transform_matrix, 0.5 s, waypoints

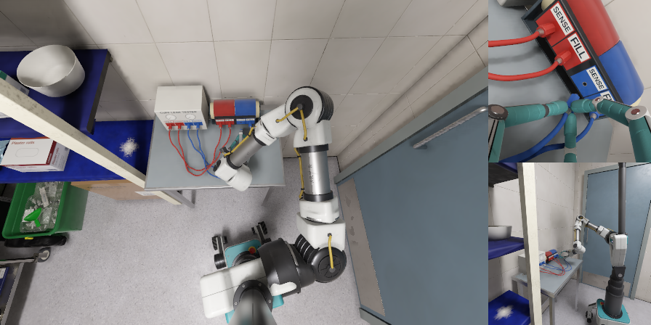R 610 -139 66, 84 -26 -48, -3 -90 44, 5, tips 0 -9 199, 8 4 199, -8 6 199. Base. Camera 149 -21 944, 34 -10 -93, -28 -96 0
matrix: 0.540 -0.027 0.841 0.610 0.353 -0.900 -0.256 -0.139 0.764 0.435 -0.477 0.066; gripper: 0.005; thumb: 0.000 -0.009 0.199; index: 0.008 0.004 0.199; middle: -0.008 0.006 0.199
base: 0.000 0.000 0.000

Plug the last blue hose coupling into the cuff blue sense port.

matrix: 0.547 -0.058 0.835 0.630 0.341 -0.895 -0.286 -0.144 0.764 0.442 -0.470 0.066; gripper: 0.000; thumb: 0.000 0.000 0.195; index: -0.006 -0.003 0.193; middle: 0.006 -0.004 0.193
